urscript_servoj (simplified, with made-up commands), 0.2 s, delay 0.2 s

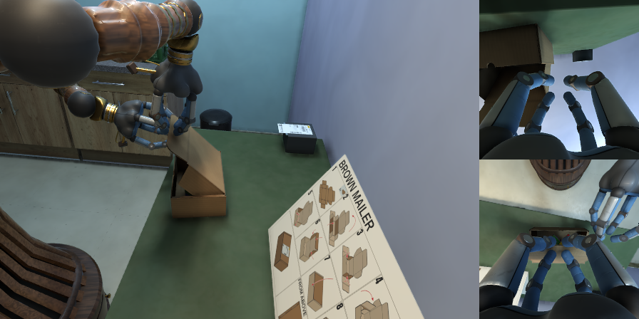R joints 26 89 -95 100 97 -88 29, 614 -14 1033, -15 0 -99, 70 70 -11, 23, tips 0 -22 179, 21 0 179, -1 21 178, -22 0 179. L joints 87 43 -137 131 -39 -60 22, 605 135 934, 95 -10 -30, -11 78 -61, 34, tips 0 26 179, 27 0 179, 0 -27 179, -27 0 179. Torso joints 384. Base. Camera 667 -807 1453, 15 82 -55, 99 -13 6
right: servoj([0.4480, 1.5581, -1.6609, 1.7411, 1.6871, -1.5282, 0.5084])
right: rq_move(224)
right: set_thumb([0.000, -0.022, 0.179])
right: set_index([0.021, 0.000, 0.179])
right: set_middle([-0.001, 0.021, 0.178])
right: set_ring([-0.022, 0.000, 0.179])
left: servoj([1.5149, 0.7471, -2.3990, 2.2878, -0.6793, -1.0540, 0.3893])
left: rq_move(211)
left: set_thumb([0.000, 0.026, 0.179])
left: set_index([0.027, 0.000, 0.179])
left: set_middle([0.000, -0.027, 0.179])
left: set_ring([-0.027, 0.000, 0.179])
set_torso([0.384])
set_base([0.000, 0.000, 0.0000])

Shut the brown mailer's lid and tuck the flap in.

right: servoj([0.4471, 1.5577, -1.6617, 1.7391, 1.6874, -1.5287, 0.5066])
right: rq_move(222)
right: set_index([0.022, 0.000, 0.179])
right: set_middle([0.001, 0.023, 0.179])
left: servoj([1.4187, 1.0101, -2.2257, 2.2895, -0.3099, -0.8587, 0.3225])
left: set_index([0.027, 0.001, 0.179])
set_base([0.000, 0.000, -0.0001])
